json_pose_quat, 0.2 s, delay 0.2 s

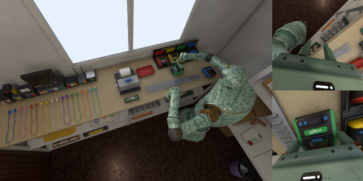R 540 -178 864, -1 0 -100, 86 -52 -1, 107. L 375 295 997, -1 0 -100, 100 3 -1, 43. Base. Camera 339 816 2043, 28 -36 -89, -75 -66 3
{"right": {"position": [0.540, -0.178, 0.864], "rotation": [0.003, -0.871, -0.491, 0.002], "gripper": 0.107}, "left": {"position": [0.375, 0.295, 0.997], "rotation": [0.002, -0.696, -0.718, 0.003], "gripper": 0.043}, "base": [0.000, 0.000, 0.000]}

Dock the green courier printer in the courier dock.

{"right": {"position": [0.541, -0.181, 0.951], "rotation": [0.003, -0.863, -0.505, 0.002], "gripper": 0.098}, "left": {"position": [0.375, 0.295, 0.998]}}
